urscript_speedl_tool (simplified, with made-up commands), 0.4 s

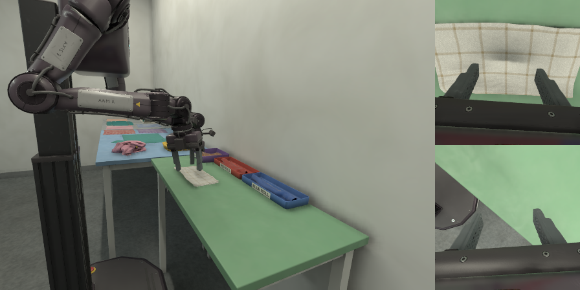R -91 238 742, 16 98 7, 96 -14 -26, 71. L -93 310 1006, 1 100 1, 43 1 -90, 80. Base. Camera 365, 1 21 98, 100 -3 0

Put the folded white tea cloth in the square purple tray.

right: speedl(in_tool([-0.004, 0.002, 0.002, 0.00, 0.01, 0.02]), a=5)
right: rq_move(91)
left: speedl(in_tool([0.001, 0.003, 0.005, -0.01, -0.01, -0.05]), a=5)
left: rq_move(65)
set_base([0.000, 0.000, 0.000])
